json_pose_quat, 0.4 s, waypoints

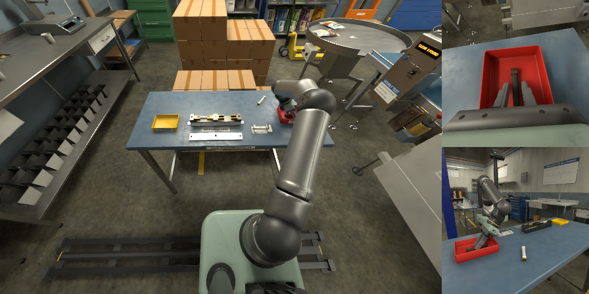R 673 -309 25, -5 -64 -77, -100 9 -1, 26. Base. Camera 5 148 633, 58 -1 -81, -2 -100 0
{"arm": {"position": [0.673, -0.309, 0.025], "rotation": [0.250, 0.634, -0.695, 0.232], "gripper": 0.026}, "base": [0.000, 0.000, 0.000]}

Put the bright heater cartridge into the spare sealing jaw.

{"arm": {"position": [0.684, -0.289, 0.080], "rotation": [0.244, 0.659, -0.671, 0.238], "gripper": 0.036}}
